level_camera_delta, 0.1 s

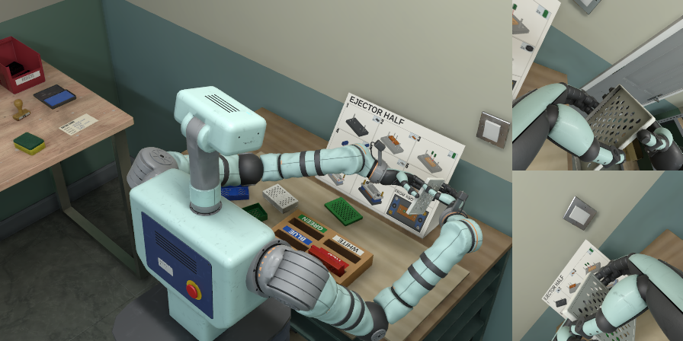R 429 1046 1247, -52 -7 85, 75 44 49, 62, tips 13 3 105, 18 77 106, 3 78 105. L 408 1075 1252, 53 6 -85, -75 -44 -50, 62, tips 13 -3 105, 18 -77 106, 3 -78 105. Base. Camera 1353, -1 62 78, 100 2 0

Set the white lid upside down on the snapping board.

R500500500500500500485t501519499i500487500m500495500 L500500501500500500485t501482499i500512500m500506499 B500500500
